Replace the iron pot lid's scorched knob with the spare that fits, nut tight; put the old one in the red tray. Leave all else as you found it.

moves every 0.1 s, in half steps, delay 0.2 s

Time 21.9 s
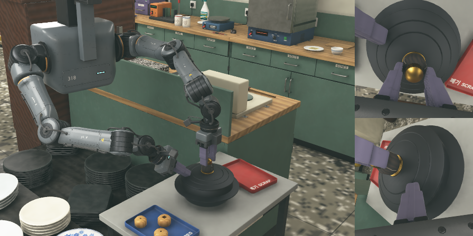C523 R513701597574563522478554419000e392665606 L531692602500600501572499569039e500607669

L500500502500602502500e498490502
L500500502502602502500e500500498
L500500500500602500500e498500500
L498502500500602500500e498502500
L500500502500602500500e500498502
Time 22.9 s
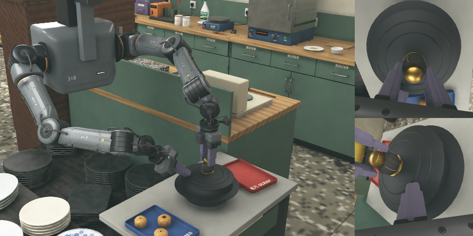C523 R513701597574563522478554419000e392665606 L531692602500600500537500407039e502603670

L500500500500604502500e500500500
L500500500500602500500e498502500
L500500500500602500500e498498500
L500502502500602500500e500502502
L500502502500604500500e500502502
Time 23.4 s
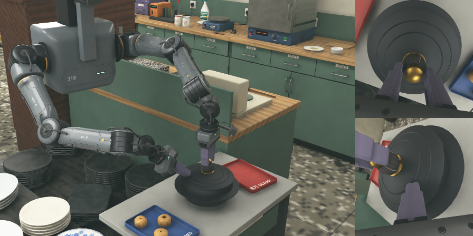C523 R513701597574563522478554419000e392665606 L531692602500600500444501417039e501604670

L500502502502604502500e500498498
L498500500502602502500e500496498
L498500500500602500500e502502502
L500500502500602500500e502506502
L500500502502602502500
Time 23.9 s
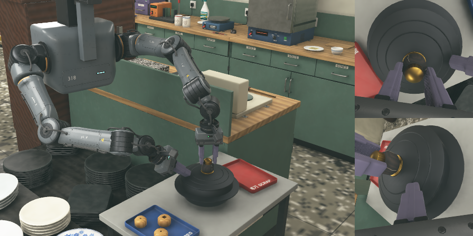C523 R513701597574563522478554419000e392665606 L531692602500600501400500501039e501603670

L500500500502602502500e500494498
L500500500500602500500
L500502502500596500461
L498502502500566500500
L498500500500530500500
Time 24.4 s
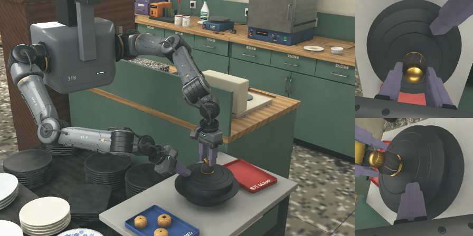C523 R513701597574563522478554419000e392665606 L531692602501600500444500583039e501602670

L500500500500510500500
hold
hold
hold
hold
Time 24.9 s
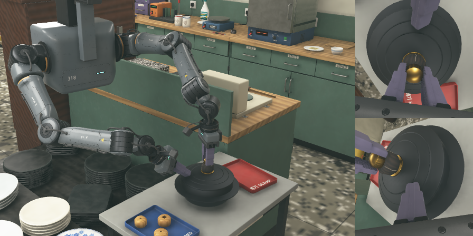C523 R513701597574563522478554419000e392665606 L531692602501600500474500596028e501599671

hold
hold
L500502502
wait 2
L500502502500454500500
L500502502500408500500
L500502502500392500500
L500502502500392500500
L500502502498394500500
L500502504498392498500
